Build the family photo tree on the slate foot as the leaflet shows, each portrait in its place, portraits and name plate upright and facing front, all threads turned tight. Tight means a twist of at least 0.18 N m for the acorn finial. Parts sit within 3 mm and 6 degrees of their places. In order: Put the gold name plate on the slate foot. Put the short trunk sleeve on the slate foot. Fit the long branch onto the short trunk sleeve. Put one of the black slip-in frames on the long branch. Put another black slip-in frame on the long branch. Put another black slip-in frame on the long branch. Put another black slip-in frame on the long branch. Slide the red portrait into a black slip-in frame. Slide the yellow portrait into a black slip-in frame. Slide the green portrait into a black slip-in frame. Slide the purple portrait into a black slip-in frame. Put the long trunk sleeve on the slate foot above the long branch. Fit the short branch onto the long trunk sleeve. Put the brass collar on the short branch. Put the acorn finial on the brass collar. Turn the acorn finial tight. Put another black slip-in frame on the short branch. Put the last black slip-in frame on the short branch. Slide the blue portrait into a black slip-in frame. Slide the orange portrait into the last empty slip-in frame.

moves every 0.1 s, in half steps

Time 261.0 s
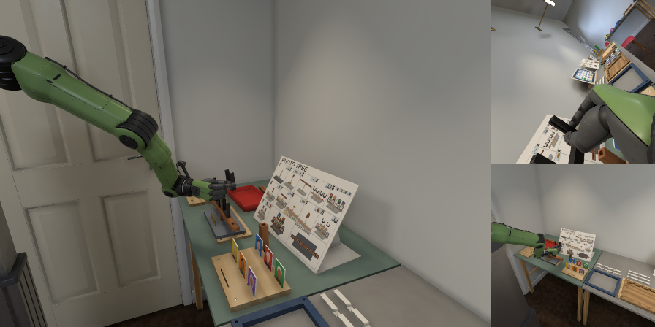C517 R485580461596501527527498404000t515537624i516555625m507544565r491538559e423527431

R500548500e500546500
R500548500e500546500
R500546500e500546500
R500548500e500546500
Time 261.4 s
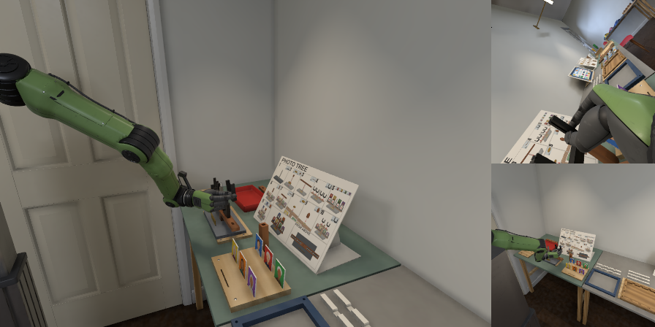C517 R485590461596501527527498404000t515537624i516555625m507544565r491538559e423537431

R498548501e498546501
R498548501e500546500
R498546501e500546500
R500548500e500546500
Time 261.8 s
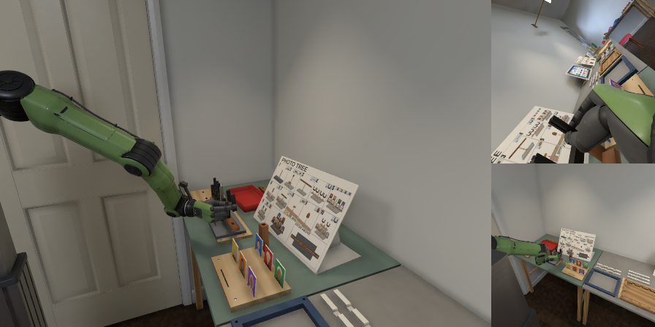C517 R485600461596501527527498404000t515537624i516555625m507544565r491538559e423546431

R500544500e500544500
R500536500e503540500
R500522500e503526500
hold
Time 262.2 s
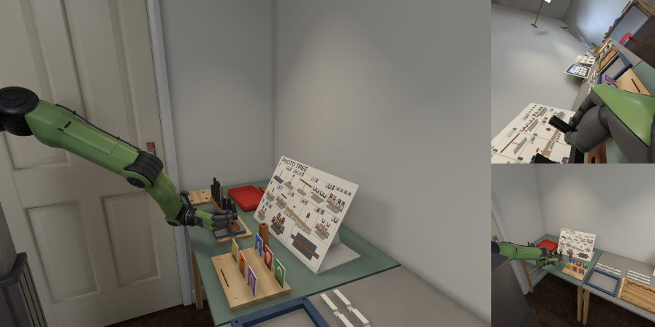C517 R485608461596500528528497404000t515537624i516555625m507544565r491538559e424555431

hold
hold
hold
hold
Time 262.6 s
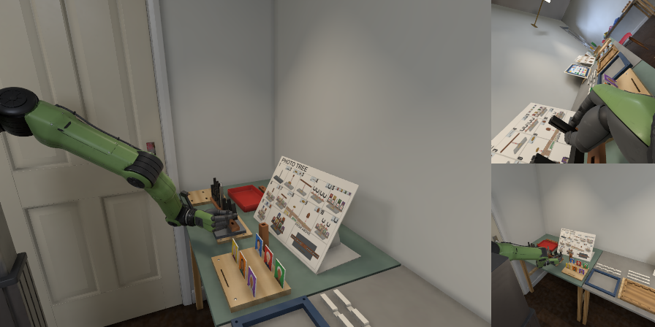C517 R485608461596500528528497404000t515537624i516555625m507544565r491538559e424555431

R498506497501502502500
R495510496502502503500
R495508496
hold
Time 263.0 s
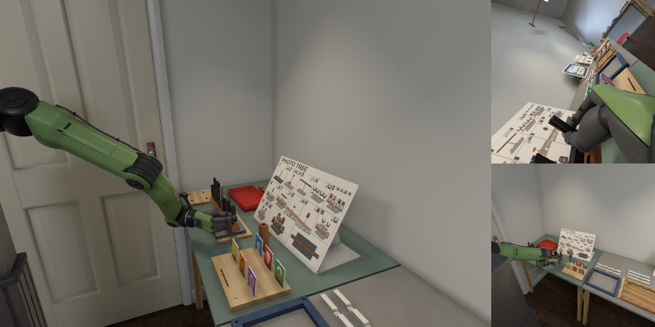C517 R485609460596501527527499404000t515537624i516555625m507544565r491538559e423556431

hold
R502500499
hold
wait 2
R498502501
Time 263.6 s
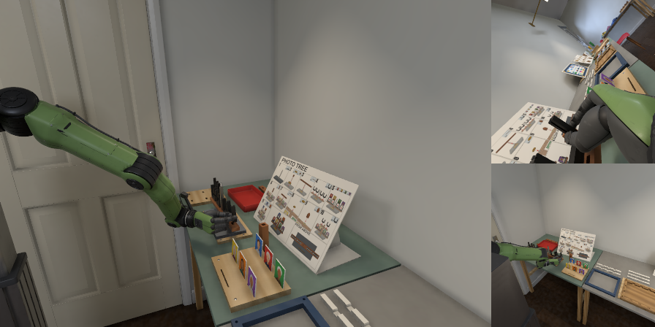C517 R485610460596501527527499404000t515537624i516555625m507544565r491538559e423556431

R498504501501500502500
R498504501
hold
R500502500
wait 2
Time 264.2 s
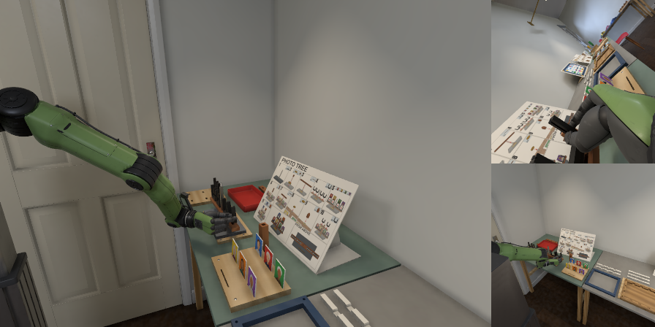C517 R485610460596502527527499404000t515537624i516555625m507544565r491538559e423556431

R497500500500500500500
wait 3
R498500501
R497502500
R497502500498500501500
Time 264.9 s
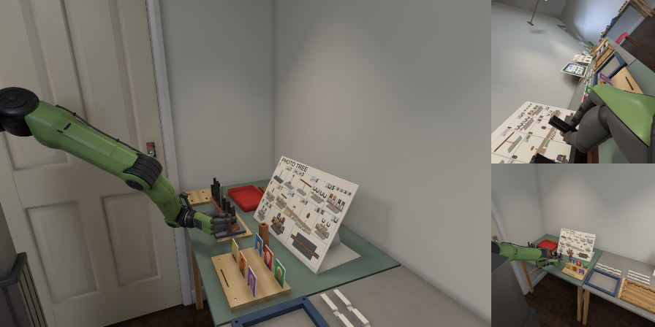C517 R484611460596502527527500404000t515537624i516555625m507544565r491538559e423556431

R500504500
R503504500501500502500
R506506498501500502500
R504506499
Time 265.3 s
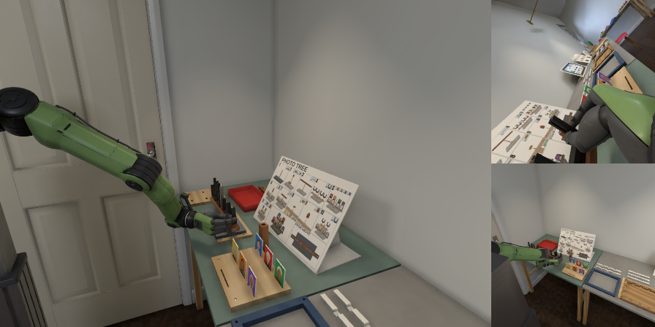C517 R485612460596503527527500404000t515537624i516555625m507544565r491538559e422557431

R498506501500500503500
hold
hold
hold
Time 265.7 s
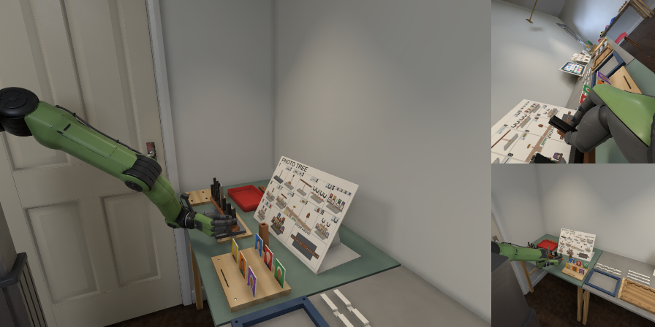C517 R485613460596504527527500404000t515537624i516555625m507544565r491538559e422557431

hold
hold
R500504500501502502500
R500510500
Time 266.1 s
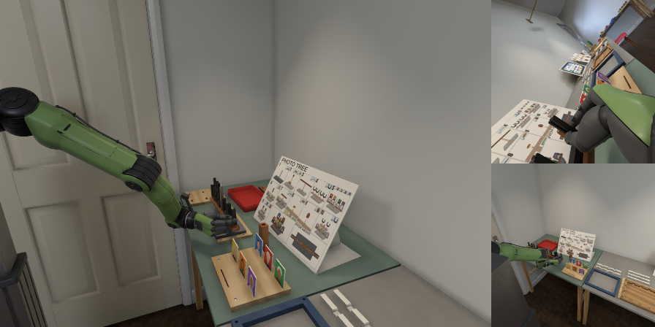C517 R485613460596504526526500404000t515537624i516555625m507544565r491538559e422557431

R502510499502500503500
R500506500
hold
hold
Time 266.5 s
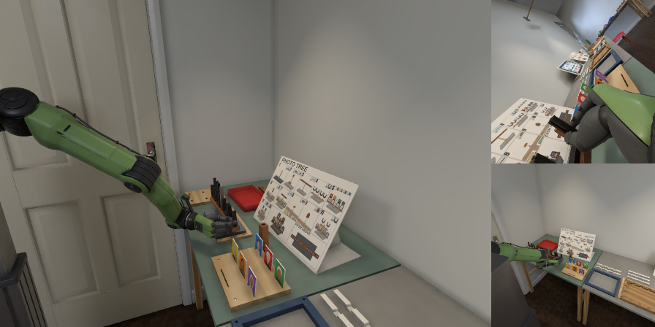C517 R485614460596505526526502404000t515537624i516555625m507544565r491538559e421558431

hold
R500500500
Rt501509497i501491497
Rt500503499i500497499
Rt500499500i500501500
Rt500498500i500502500
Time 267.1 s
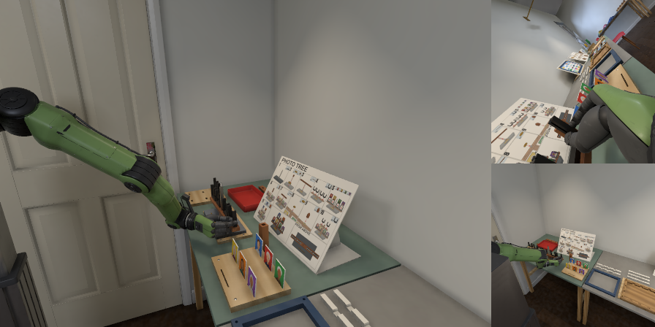C517 R485614460596505526526502404000t515535624i516557625m507544565r491538559e421558431

Rt501497500i500503500
Rt500496500i499504500
Rt500494500i499507500m500500502r500501503
Ri499506500r500501504
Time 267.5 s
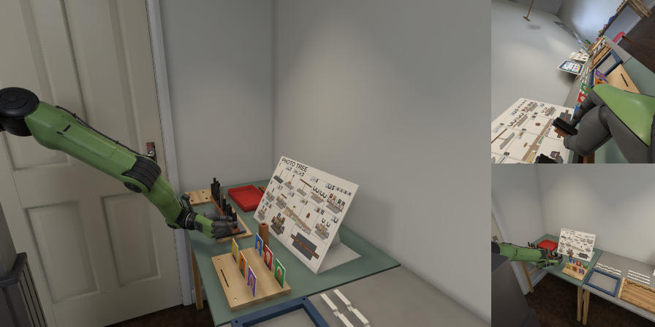C517 R485614460596505526526502404006t515531624i515561625m507544565r491538560e421558431

Rt500497501m500500507r500501504
Rr500502504
Rm499501504
Rm499500502
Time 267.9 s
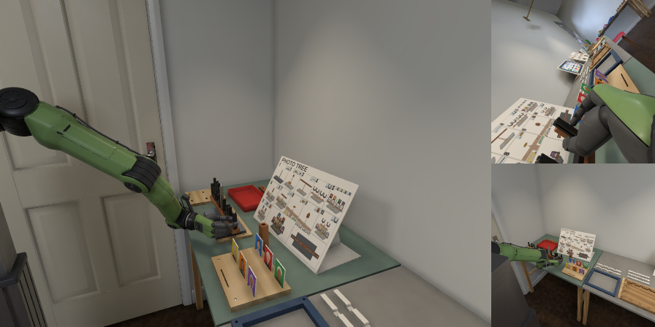C517 R485614460596505526526502404012t515528625i515566625m506544572r491540565e421558431

R496498498m500500502r500500501
R482492496500500497500
R467486492501500494500
R462480489500500493500
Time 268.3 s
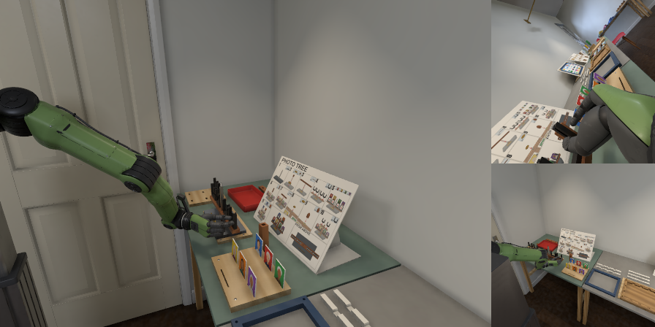C517 R480613459596503526526501404011t515528625i515566625m507544574r491540566e422557430

R464480489500500493500
R480488493
R493496498
hold
hold
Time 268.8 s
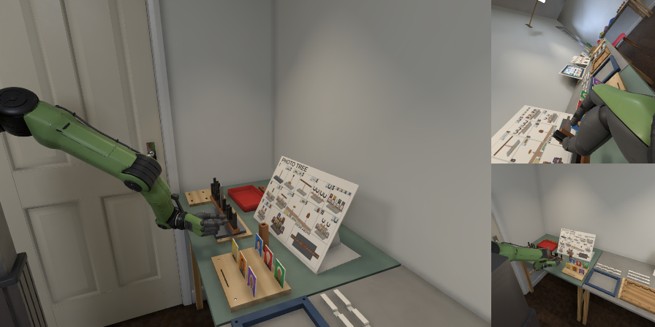C517 R477610458596501526526500404011t515528625i515566625m507544574r491540566e423556428

R500496500
R500484500e500486500
R500468500e500470500
R499454498e500456500
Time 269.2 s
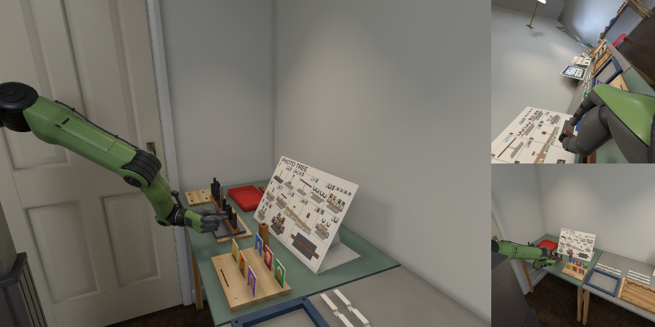C517 R477606458596501526526500404011t515528625i515566625m507544574r491540566e423553429

R499444498e503450500
R499444498e503450500
R500448500e503452500
R500450500e500454500
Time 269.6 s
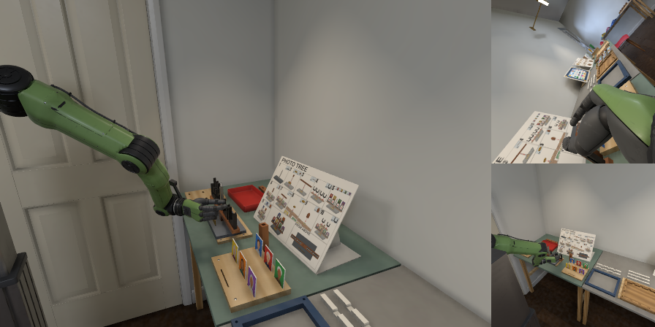C517 R477595458596500527527500404011t515528625i515566625m507544574r491540566e423542428

R500450500e500454500
R500450500e500454500
R499456498e500456500
R499466498e496462501
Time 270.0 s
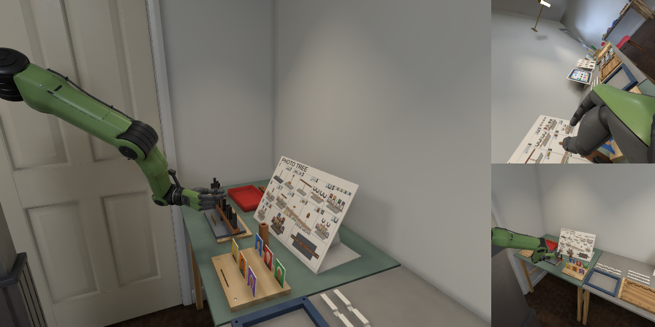C517 R476585458596500527527500404011t515528625i515566625m507544574r491540566e423532428

R500482500e497480500
R500494500
hold
hold
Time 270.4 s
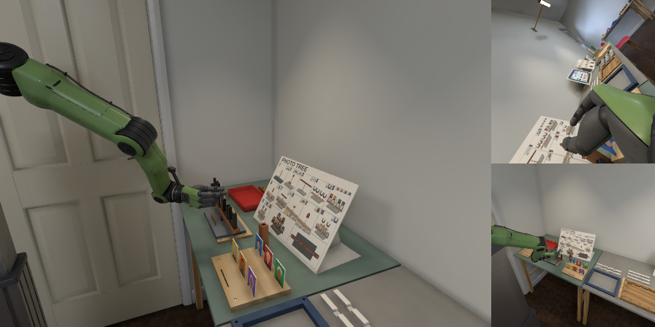C517 R477584458596501527527500404011t515528625i515566625m507544574r491540566e423530428

hold
hold
B500500498
R500500500 B500500494
B500500487
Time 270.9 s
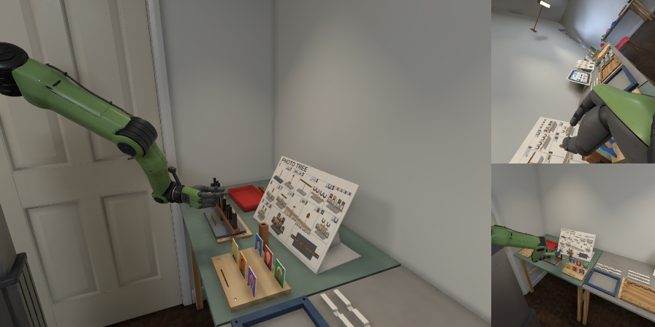C517 R477584457597501525525500403011t515528625i515566625m507544574r491540566e423530428

B500500480
R500500497 B500500473
B500500468
B500500462
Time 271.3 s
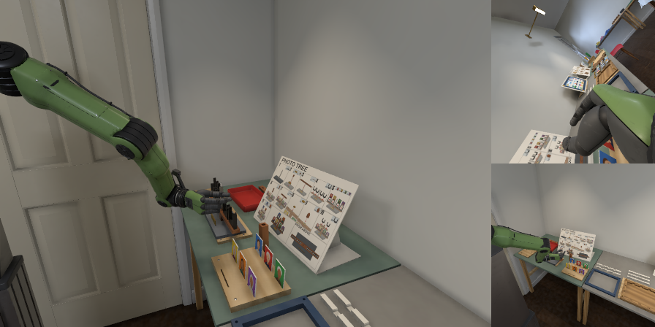C517 R483584443598501517517500402011t515528625i515566625m507544574r491540566e426530420

B500500456
B500500451
R500500497 B500500446
B500500441
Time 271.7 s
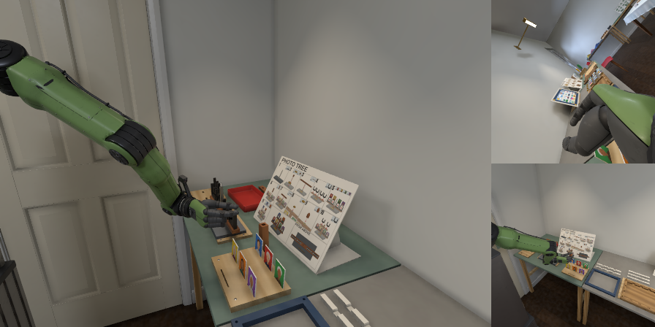C517 R489584418600501502502500400011t515528625i515566625m507544574r491540566e429530405

B500500436
B500500432
B500500428
B500500425
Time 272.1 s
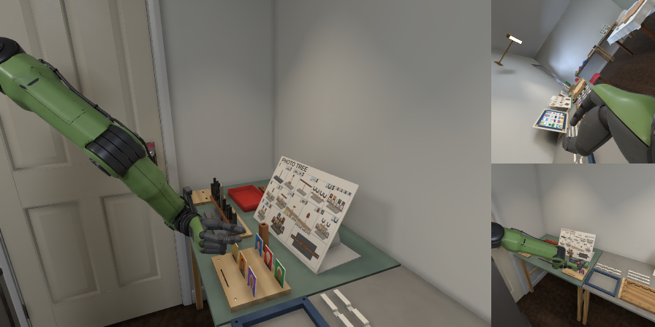C517 R492584389599501485485500401011t515528625i515566625m507544574r491540566e431530384

B500500422
B500500419
B500500416
R499500497 B500500415
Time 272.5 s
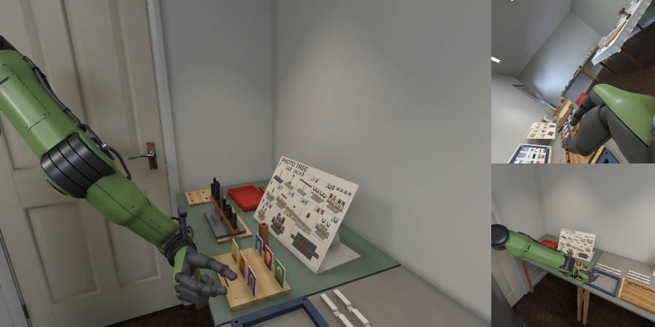C517 R487584348592501462462500408011t515528625i515566625m507544574r491540566e427530358

B500500414
B500500413
B500500413
B500500413
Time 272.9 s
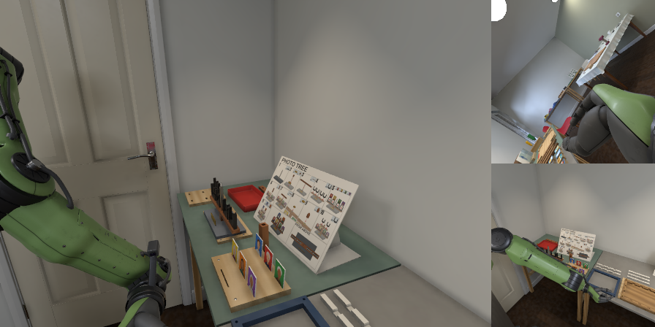C517 R469584303578501437437500422011t515528625i515566625m507544574r491540566e416530333

B500500413
B500500414
B500500416
R500498502 B500500418
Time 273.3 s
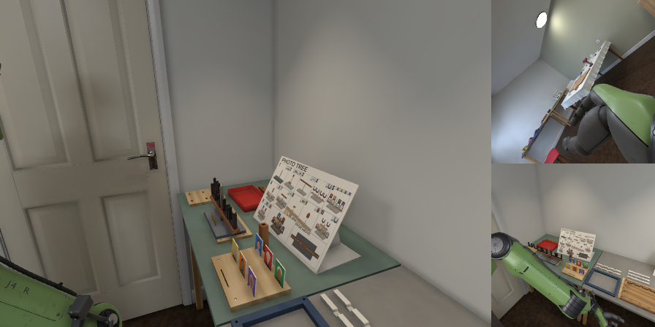C517 R443584269559501419419500441011t515528625i515566625m507544574r491540566e399530311

B500500421
B500500424
B500500427
B500500430
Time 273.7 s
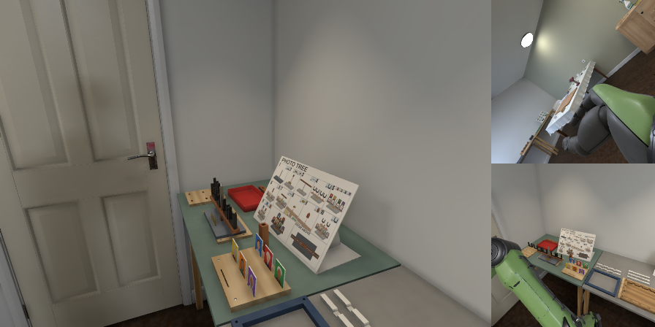C517 R414584245540501408408500460011t515528625i515566625m507544574r491540566e380530296

B500500435
B500500439
B500500444
B500500449
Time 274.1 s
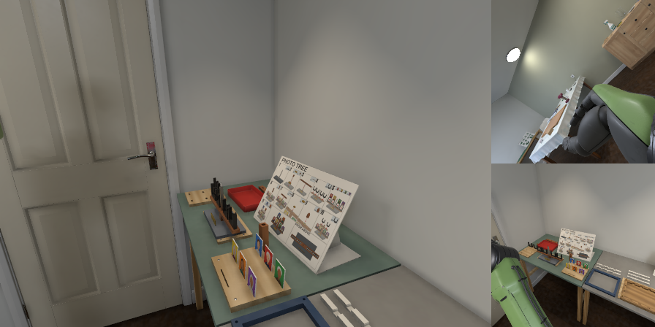C517 R387584232523501403403500477011t515528625i515566625m507544574r491540566e362530287

R501500502 B500500455
B500500461
R501498501 B500500466
R501498501 B500500472
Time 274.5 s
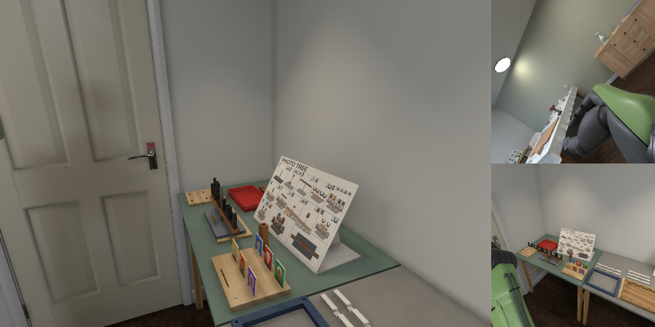C517 R369584225512501401401500488011t515528625i515566625m507544574r491540566e350530283

B500500478
B500500485
R504500501 B500500491
B502500497
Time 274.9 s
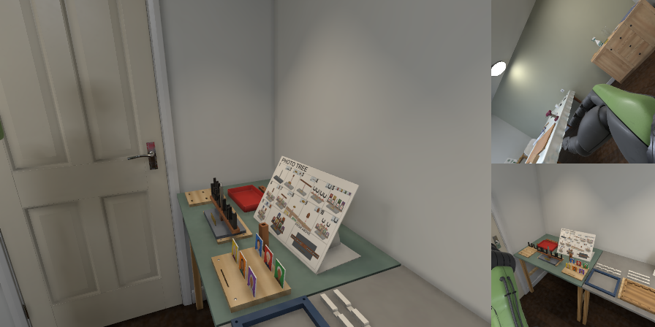C517 R363584224508501400400500492011t515528625i515566625m507544574r491540566e344530282

B512500499
B527500500
R506498503 B542500501
B551500501
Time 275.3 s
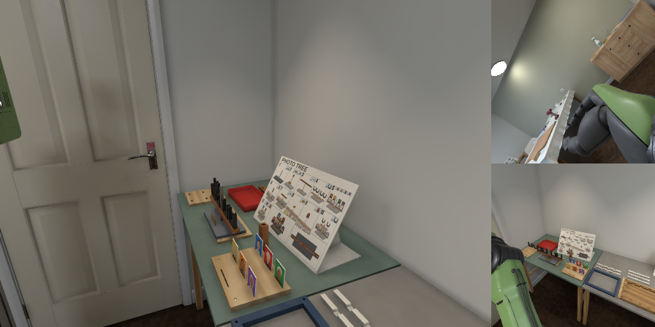C517 R372584227508501400400501492011t515528625i515566625m507544574r491540566e354530285

B552500501
B546500500
R493500499 B533500500
B517500500
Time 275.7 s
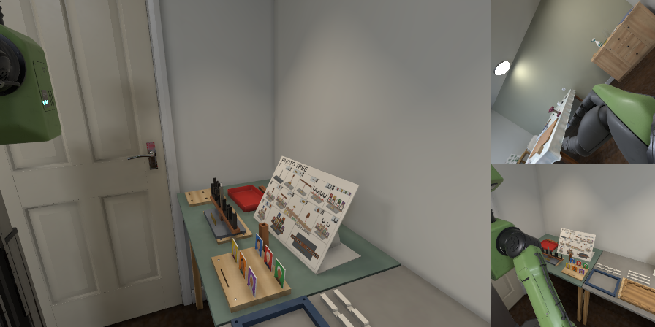C517 R393584234508500400400500492011t515528625i515566625m507544574r491540566e372530292

B504500504
B499500512
B499500523
R504500501 B500500533
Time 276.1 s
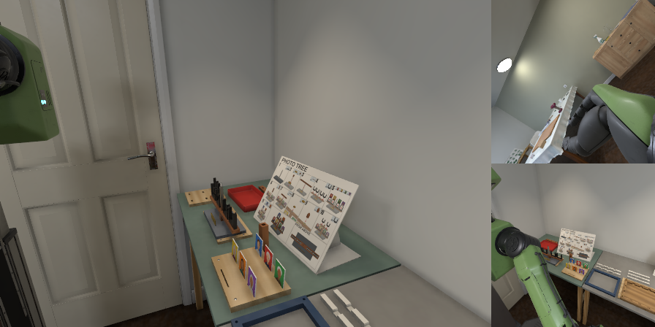C517 R397584235511501401401501489011t515528625i515566625m507544574r491540566e377530293

B500500542
R506498503 B500500551
B500500559
B500500566
